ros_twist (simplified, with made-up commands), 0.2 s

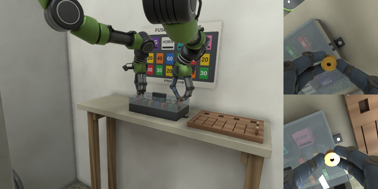R 594 -108 939, -2 -6 -100, -26 -96 7, 14, tips 0 -16 144, 12 14 145, -12 16 146. L 595 110 938, -4 -5 -100, 60 79 -7, 13, tips 0 15 143, 12 -16 146, -12 -15 146. Base. Camera -151 -390 1118, 82 53 -22, 55 -84 1

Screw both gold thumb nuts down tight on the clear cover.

right_twist: {linear: {x: 0.008, y: -0.006, z: 0.000}, angular: {x: -0.03, y: 0.01, z: -1.66}}
right_gripper: {position: 0.000}
right_thumb: {thumb_x: 0.000, thumb_y: 0.000, thumb_z: 0.000}
right_index: {index_x: 0.000, index_y: 0.000, index_z: 0.000}
right_middle: {middle_x: 0.000, middle_y: 0.000, middle_z: 0.000}
left_twist: {linear: {x: 0.000, y: -0.006, z: 0.001}, angular: {x: 0.02, y: -0.01, z: -1.69}}
left_gripper: {position: 0.000}
left_thumb: {thumb_x: 0.000, thumb_y: 0.000, thumb_z: 0.000}
left_index: {index_x: 0.000, index_y: 0.000, index_z: 0.000}
left_middle: {middle_x: 0.000, middle_y: 0.000, middle_z: 0.000}
cmd_vel: {linear: {x: 0.000, y: 0.000}, angular: {z: 0.00}}
